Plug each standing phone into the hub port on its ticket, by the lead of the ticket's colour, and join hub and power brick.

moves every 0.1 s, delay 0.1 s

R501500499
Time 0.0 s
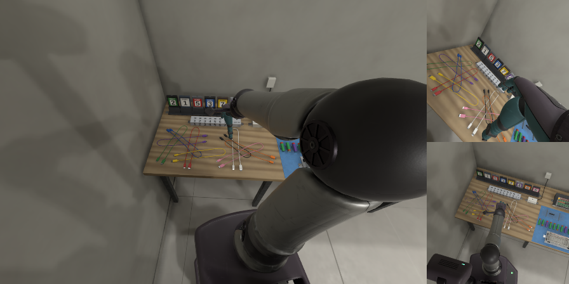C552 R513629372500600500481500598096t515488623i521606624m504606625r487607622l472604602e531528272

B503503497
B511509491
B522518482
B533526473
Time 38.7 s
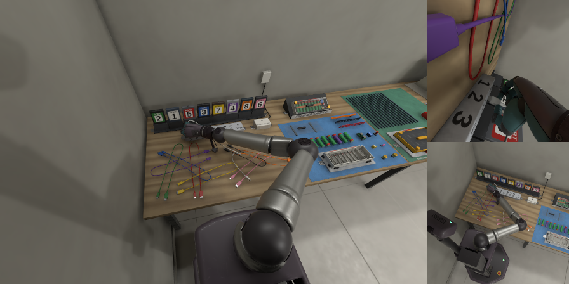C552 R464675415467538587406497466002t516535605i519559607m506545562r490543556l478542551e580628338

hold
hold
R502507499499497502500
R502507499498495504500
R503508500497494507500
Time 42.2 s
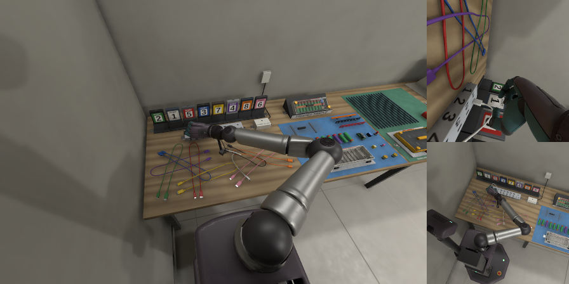C552 R473663401463547580407488464012t517527606i517566607m506543574r490540565l479539559e591614329

R538482469478493488500
R540484468478493487500
R543487466478493487500
R544489465478492487500
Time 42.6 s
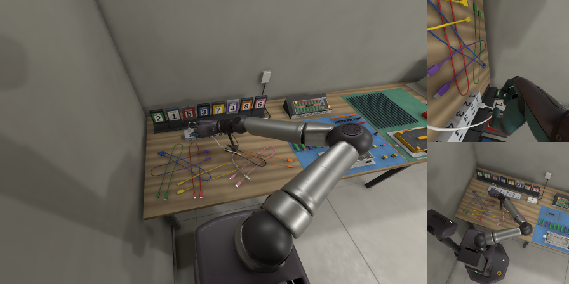C552 R484658391464568565409490460012t517527606i517566607m506543574r490540565l479539560e593590322

R546492463478492486500
R547495463478492486500
R547498463478493486500
R547501463478493485500
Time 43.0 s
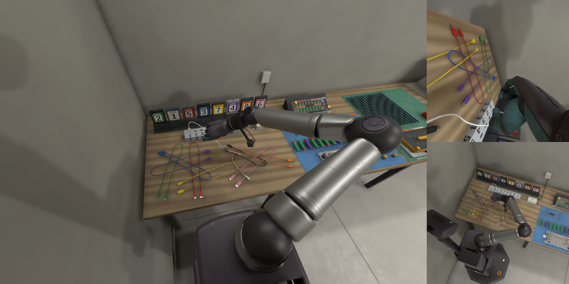C552 R500656377472587541412493454012t517527606i517566607m506543574r490540565l479539560e592573312

R546505463479493485500
R546508464479492484500
R544512465480492484500
R542516467480492484500
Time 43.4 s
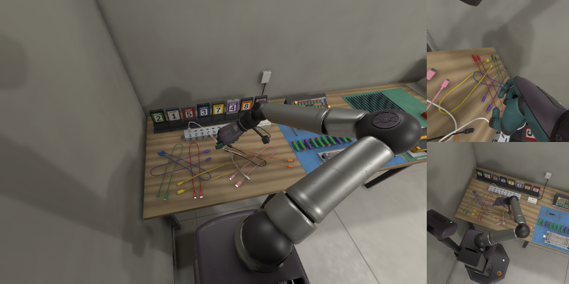C552 R513657366482596521414495450012t517527606i517566607m506543574r490540565l479539560e590568309

R538521468480492484500
R536525470480492483500
R531530473481492483500
R528533477481493483500
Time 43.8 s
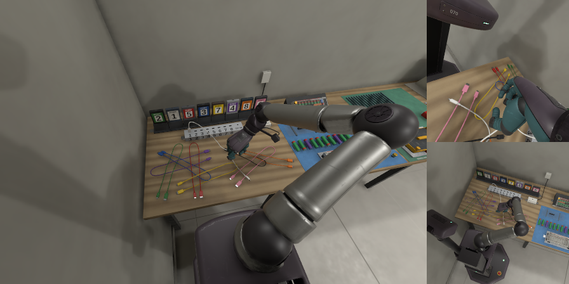C552 R526664355497600499418497443012t517527606i517566607m506543574r490540565l479539560e587565312

R522534480483493484500
R518532484485494486500
R513526488489495489500
R509519491492497492500
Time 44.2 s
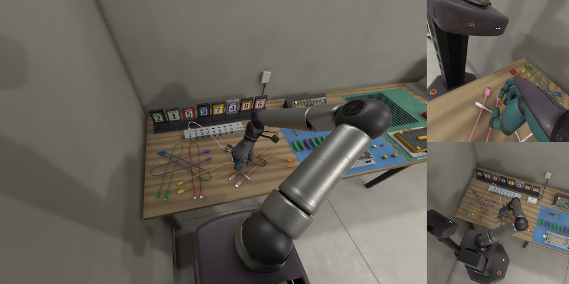C552 R534674348515597480422499438012t517527606i517566607m506543574r490540565l479539560e582569321

R505511495
hold
hold
hold
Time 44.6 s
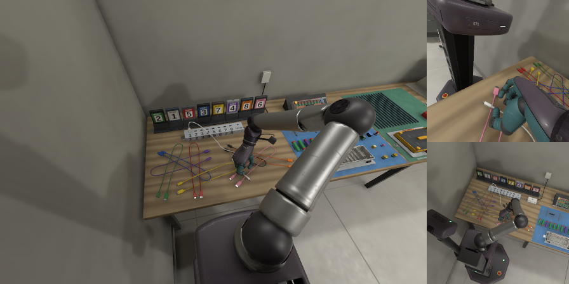C552 R537679346522594474424500436012t517527606i517566607m506543574r490540565l479539560e580573325

hold
R495496498500501500500
R489491497500503500500
R478482495499506499500
R468475494499509499500
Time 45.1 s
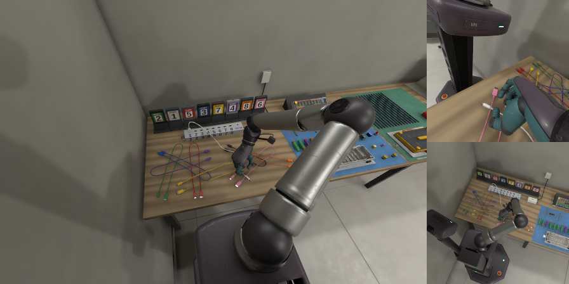C552 R535677345522594473422500437012t517527606i517566607m506543574r490540565l479539560e580572325

R456469492498512499500
R448466491498514499500
R441466489498515499500
R436467488498515499500
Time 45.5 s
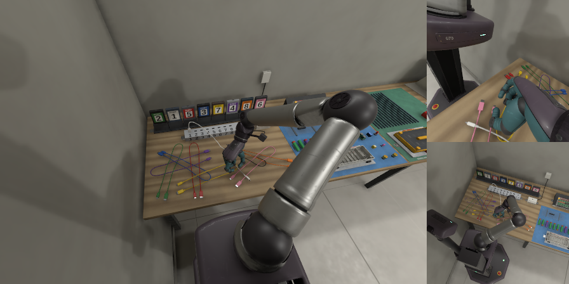C552 R522668343519593469415500447012t517527606i517566607m506543574r490540565l479539560e576566324

R433471488498515499500
R431476488498515499500
R430481487497515499500
R429485487497515499500
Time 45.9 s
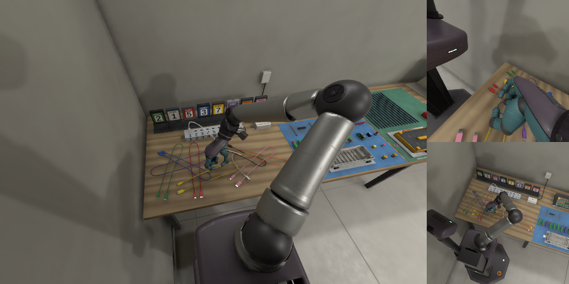C552 R498659340515592463407501463012t517527606i517566607m506543574r490540565l479539560e566559325

R429491486497515500500
R429497486498516500500
R430505485498516500500
R432513485498516500500
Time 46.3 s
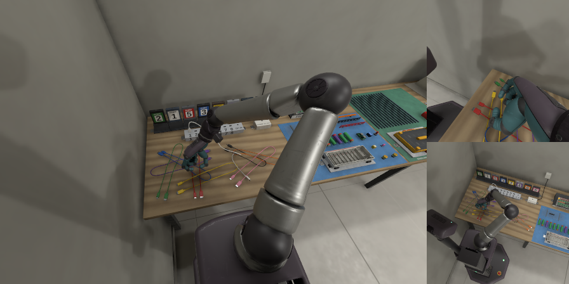C552 R475657336510591459402501479012t517527606i517566607m506543574r490540566l479539560e557558329

R437522485498516500500
R443530485498516500500
R452537486498516500500
R461541487498514501500
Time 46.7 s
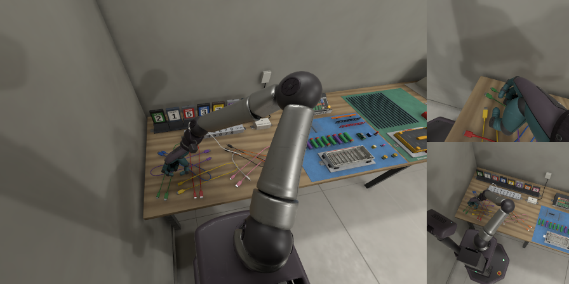C552 R456665332503589455400501495012t517527606i517566607m506543574r490540566l479539560e546563337

R472541489498512501500
R480536491499510501500
R487528493499507500500
R492520495500505500500
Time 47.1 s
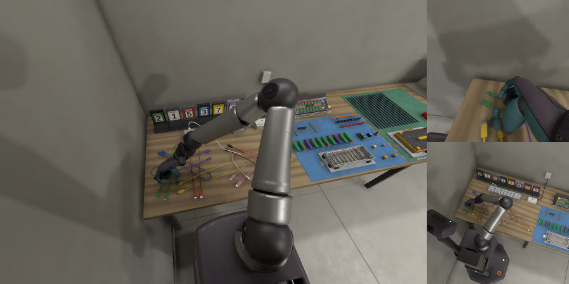C552 R448675329497588453400500506012t517527606i517566607m506543574r490540566l479539560e542570343

R496512497
hold
hold
hold
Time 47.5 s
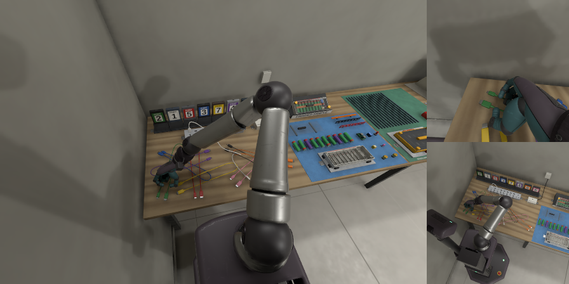C552 R447680328496588453400501509012t517527606i517566607m506543574r490540566l479539560e540574345

hold
hold
hold
hold
R502499500
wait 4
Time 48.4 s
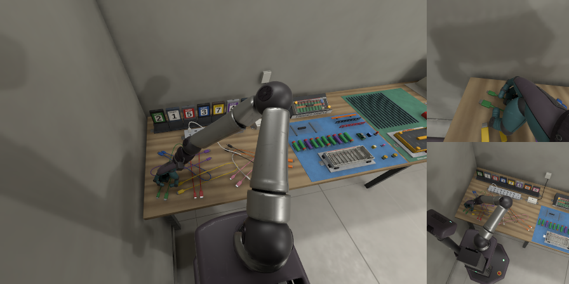C552 R447680328496588453400500509012t517527606i517566607m506543574r490540566l479539560e540574345

R500502494501501500500
R498505487501502500500
R497510476502503500500
R495513469503503500500
R495516467504504500500
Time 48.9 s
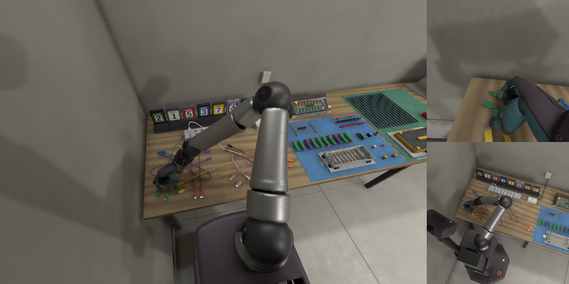C552 R446681325495589454401500511012t517527606i517566607m506543574r490540566l479539560e539575346

R496516470504504500500
R497517478
R499516487
R500513494
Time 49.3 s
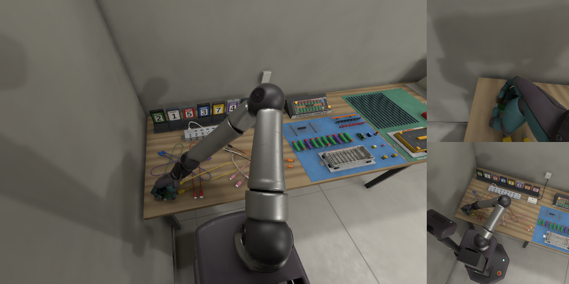C552 R444686316494590458401500515012t517527606i517566607m506543574r490540566l479539560e536577347

R501509500
R501504506
R502501512
R503501517
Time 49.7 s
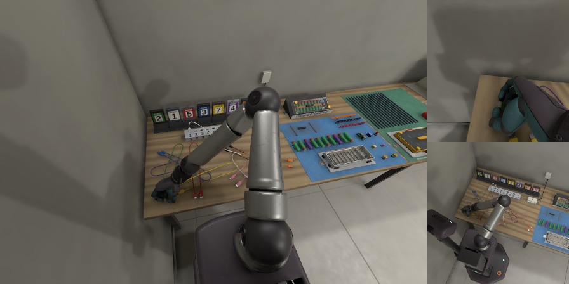C552 R444690316494591458401500515012t517527606i517566607m506543574r490540566l479539560e535581349

R503501519
R503500518
R503500515
R502500510m500501500
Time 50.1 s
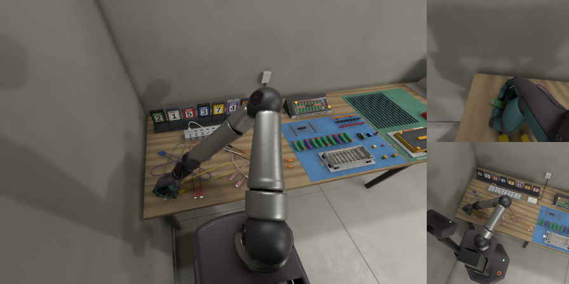C552 R445690321493591458401500515012t517527606i518566607m506543574r490540566l479539560e537581349

hold
Ri499500501
hold
Rt499500500
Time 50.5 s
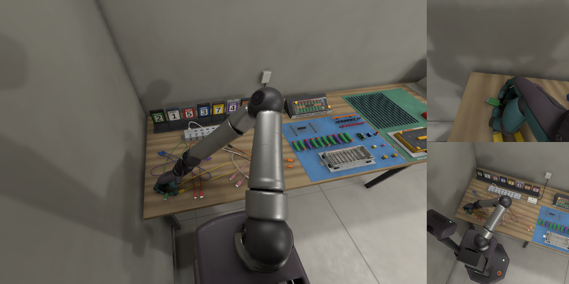C552 R445690323493591458401500515013t518527606i517566608m506544574r490540566l479539560e537581349

hold
Rt500505500i501495500
hold
Ri501494500
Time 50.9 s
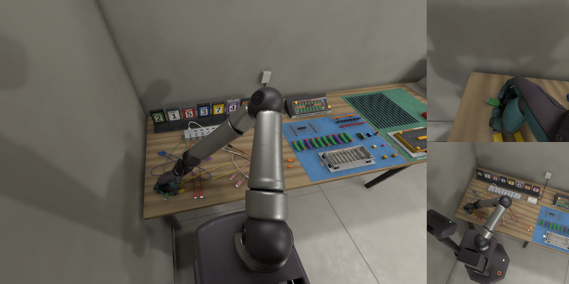C552 R445690323493591458401500515011t517529606i517565608m506544574r490540566l479539560e537581349

Rt500502500i500495500
Rt500501500i500497500
R501501499t500505497i501493496m500500499r500500499l500500499
Rt502514492i503486490m500500497r500500497l500500497
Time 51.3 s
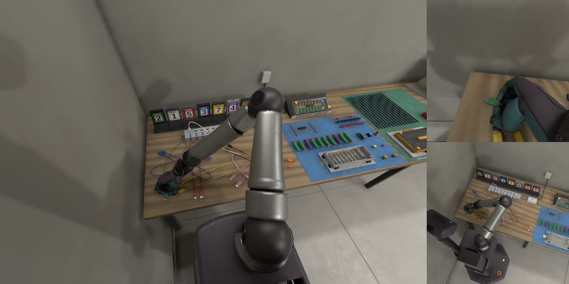C552 R445690323493591458401500515005t518532607i518560609m506544574r490540566l479539560e537581349

Rt502517490i504483488l501500497
R501501499t502519489i504482488m500500497r500500497
Rt501520488i504481487m500500497r500500497l501501498
R501502499m500500497l500500498
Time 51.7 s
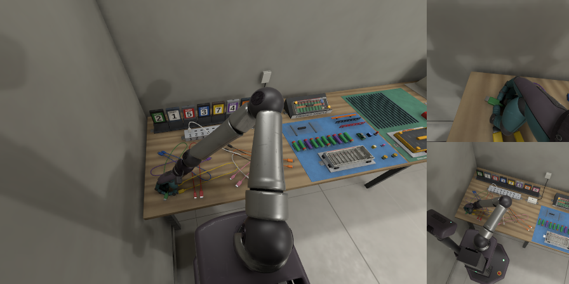C552 R445690323493591458401500515004t519533606i518559608m506544571r490540562l479539557e537581349

Rm500500497r500500497l500500498
Rt501519488m500500497l500500498
Rm500500497r500501497l500501498
hold
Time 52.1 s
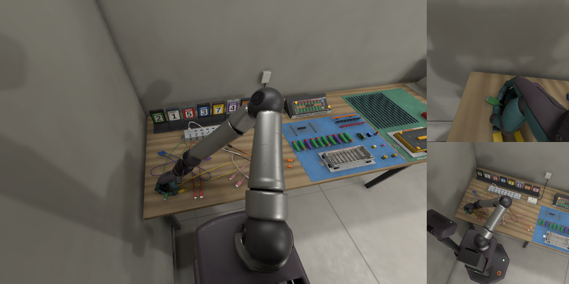C552 R445690324493591458401500515004t519533606i519560608m506544567r491540559l479540554e537581349

Rm500500497l500501498
Rm500501498r499501499
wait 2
R500498499m500500499r500502499l500501499
R500496499
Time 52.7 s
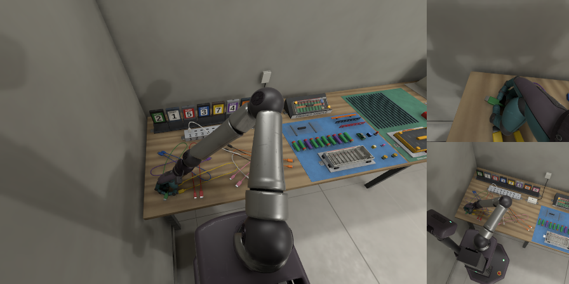C552 R445690324493591458401500515004t519533606i519560608m506545563r490542556l478541551e537581349

R501488499501500500500
R501478500502499500500t500515490i503484489
R502464503504499500500t499511493i502487492m500501499r500501499l500500499
R503453506505498499500t498507496i501491495
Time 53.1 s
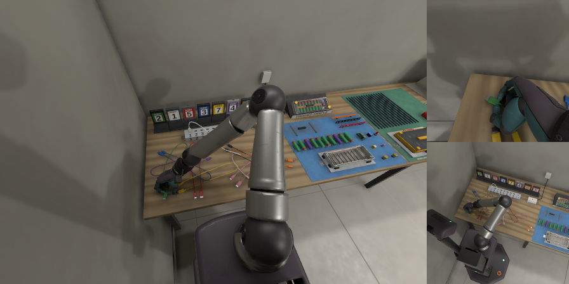C552 R445686324494591459401500515004t519533606i518560608m506545562r490543556l478542551e537578348

R504441510508498499500i502491495
R505434512509497499500m500500501l500500501
R506430515511497499500
R507429517512497498500t500508495i502489494m500499501r500499500
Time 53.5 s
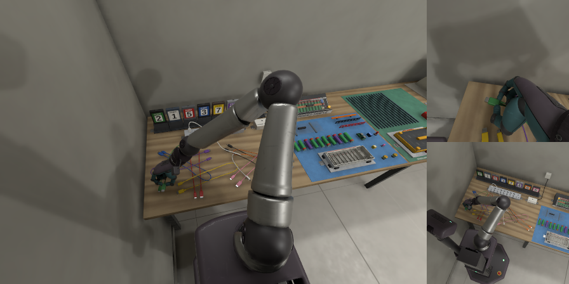C552 R446669327495594467401500513005t517533606i519560608m506546562r490544555l478542550e539562338

R508429520513497498500t501510494i502487492
R509430522514496498500t501512493i503485491l501500500
R510431526515496499500t501514491i503483489
R511434529517496499500t501517490i504482488
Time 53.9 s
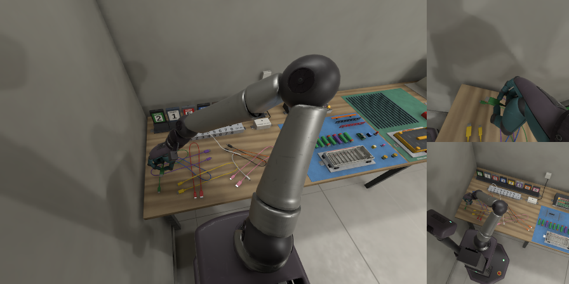C552 R449644336499598483400500509004t518533606i518560608m506545563r490543555l478542551e543542316

R513437533518496499500t502519488i505480486
R514441537519495499500i503480486
R516447542521495499500t502521487i504477485
R517454547522494499500
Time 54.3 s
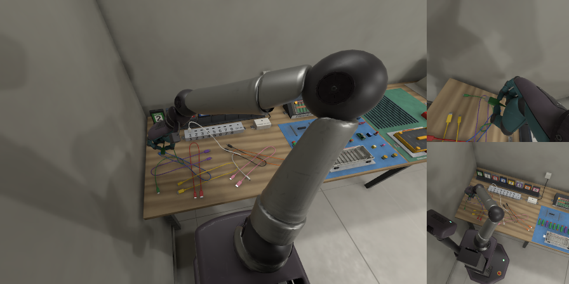C552 R453625348500600503400500504004t518533606i518560608m506545563r490543555l478542551e545535302

R519464551524494499500t502520488i505479486
R520474554524494500500t502516491i503482488m500501499r499501500
R521486555525494500500t501511494i502486491m500501498r499501499l500500499
R521497556525494501500t501510494i503488492m500500499
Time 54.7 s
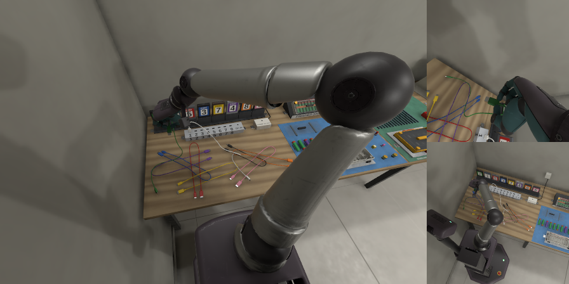C552 R458616363500597525400501498004t517533607i519559609m506546562r490544555l478542551e546534298

R520510555525494501500
R520520555525494502500i496489493m500500501r500500501l500500501
R519531553525494502500t501511494i499488493m500500501
R519540551525494503500t502514493i502485491l501500501
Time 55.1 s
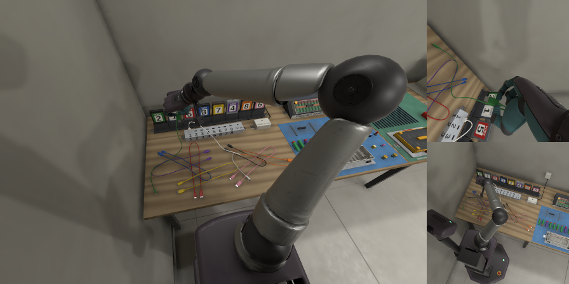C552 R464619382497587549400501492004t517533607i518559609m506545562r490544555l477542550e551538304

R517548547525494503500t502516491i503483489
R516554543524494503500t502518489i504481487
R514559539523494503500t503520487i505479485
R512562535522495503500t503522486i505478483
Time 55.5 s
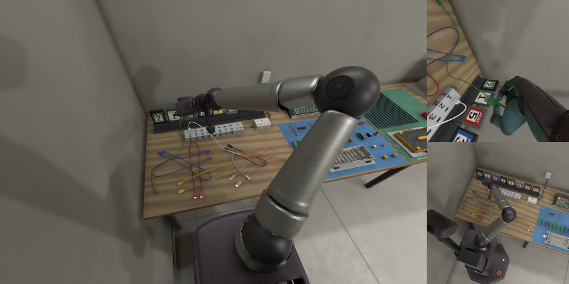C552 R469633398491571570401501485004t518533607i519559609m506545562r490544556l478542551e560549317

R510563529520495503500
R508561524518496504500
R506558519516496504500t502521487i505479485e528582533
R505554516515497503500t501516491i504483489m500500499r500500499l500500499e527582525
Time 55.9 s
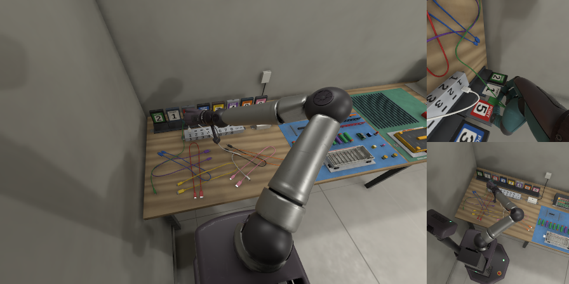C552 R472652408485554583402502480004t518533607i518559609m506545562r490544556l478542551e569570332

R504548513513497503500t500512493i503487492e522577518
R503541510511498502500t500510494i503488493e518569511
R502531507508498502500e513556506
R502522504506499501500m500500501l501500501e510541502
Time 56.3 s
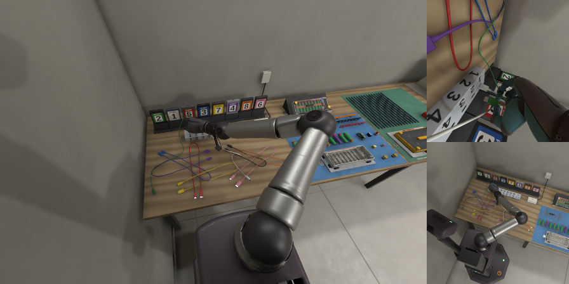C552 R473667412481542589403502478004t518533606i522559609m506545561r490544555l478542550e577594338

R501512502e505524501
Re503511500
hold
hold
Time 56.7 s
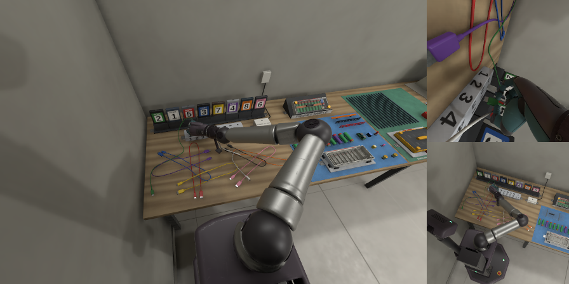C552 R474671413480538590403502477004t518533606i522559609m506545562r490544555l478542551e579604339

hold
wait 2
R500500499500499503500
R501501499501498507500
R502502498502498511500
